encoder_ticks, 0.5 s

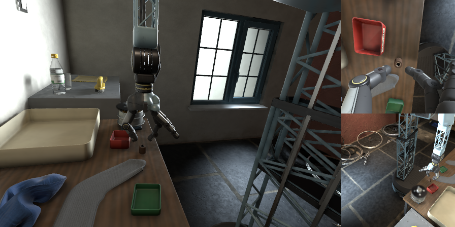R joints 56 73 7 113 49 -9 93, 382 -366 74, 0 0 -100, -97 26 0, 36, tips 0 -30 176, 30 125 157, 0 28 178, -30 124 157. Torso joints 868. Base. Camera 589 202 400, -46 -82 -35, -88 46 8
2680,2881,2126,3331,2603,1950,3104,36,0,-30,176,30,125,157,0,28,178,-30,124,157,868,0,0,2048

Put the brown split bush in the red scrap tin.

2692,2928,2135,3295,2593,1935,3100,23,0,-23,176,30,125,157,0,22,178,-30,124,157,868,0,0,2048
